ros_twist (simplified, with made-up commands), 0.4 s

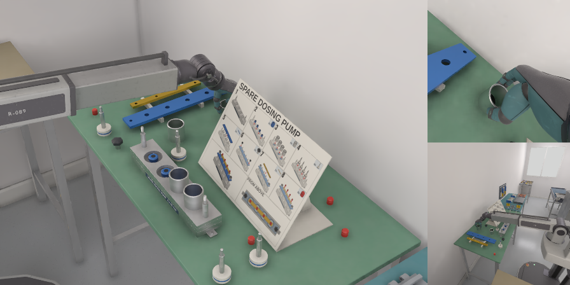R 930 37 48, 0 0 -100, 100 10 0, 47, tips 15 14 122, 24 76 123, 7 77 123, -8 30 73, -17 30 63. Base. Camera 88 -1390 1220, 38 68 -63, 87 -49 -1

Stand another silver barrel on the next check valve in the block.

twist: {linear: {x: 0.001, y: -0.002, z: 0.066}, angular: {x: 0.00, y: 0.00, z: 0.02}}
gripper: {position: 0.032}
thumb: {thumb_x: -0.005, thumb_y: -0.017, thumb_z: 0.011}
index: {index_x: 0.001, index_y: 0.014, index_z: 0.005}
middle: {middle_x: 0.000, middle_y: 0.012, middle_z: 0.008}
ring: {ring_x: 0.001, ring_y: -0.004, ring_z: -0.013}
little: {little_x: 0.002, little_y: 0.001, little_z: -0.007}
cmd_vel: {linear: {x: 0.000, y: 0.000}, angular: {z: 0.000}}
